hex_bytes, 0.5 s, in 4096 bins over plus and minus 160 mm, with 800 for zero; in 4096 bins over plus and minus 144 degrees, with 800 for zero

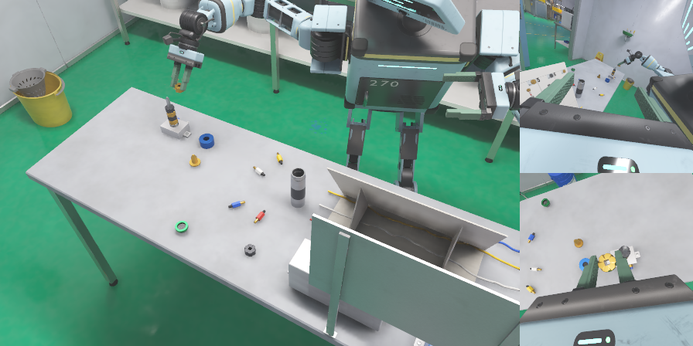R -321 872 1204, -33 78 -53, -85 1 53, 31. L 425 691 863, -98 7 18, 17 -14 98, 110. Camera 1073, -4 74 67, 100 6 0

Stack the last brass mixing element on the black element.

7869897DA7BF7FF851D0B800800800800800800000
